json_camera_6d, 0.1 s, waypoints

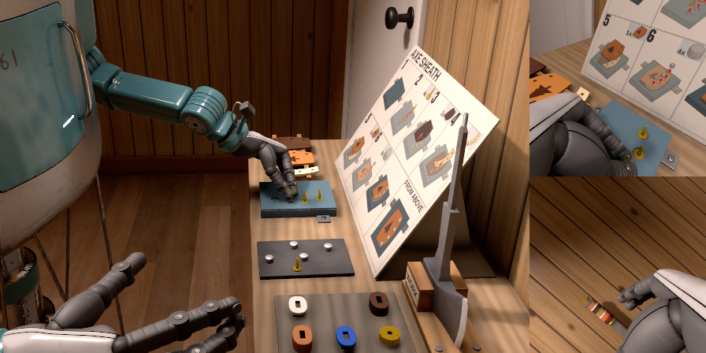R -73 93 480, 65 -42 63, 75 25 -61, 96, tips 15 -12 123, 21 106 124, 4 106 125. L 51 27 1088, 47 87 -16, -56 16 -81, 0, tips 15 -34 125, 17 -50 125, 7 -44 71. Base. Camera 552, -1 -89 -45
{"right": {"position": [-0.073, 0.093, 0.480], "rotation": [-0.098, -0.871, -0.481, 0.751, 0.253, -0.610], "gripper": 0.096, "thumb": [0.015, -0.012, 0.123], "index": [0.021, 0.106, 0.124], "middle": [0.004, 0.106, 0.125]}, "left": {"position": [0.051, 0.027, 1.088], "rotation": [0.680, -0.475, -0.559, -0.560, 0.156, -0.814], "gripper": 0.000, "thumb": [0.015, -0.034, 0.125], "index": [0.017, -0.050, 0.125], "middle": [0.007, -0.044, 0.071]}, "base": [0.000, 0.000, 0.000]}

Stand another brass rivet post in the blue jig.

{"right": {"position": [-0.073, 0.093, 0.480], "rotation": [-0.098, -0.871, -0.481, 0.751, 0.253, -0.610], "gripper": 0.096, "thumb": [0.015, -0.012, 0.123], "index": [0.021, 0.106, 0.124], "middle": [0.004, 0.106, 0.125]}, "left": {"position": [0.048, 0.029, 1.085], "rotation": [0.614, -0.448, -0.650, -0.570, 0.318, -0.758], "gripper": 0.000, "thumb": [0.015, -0.039, 0.124], "index": [0.016, -0.051, 0.124], "middle": [0.007, -0.044, 0.072]}, "base": [0.000, 0.000, -0.001]}
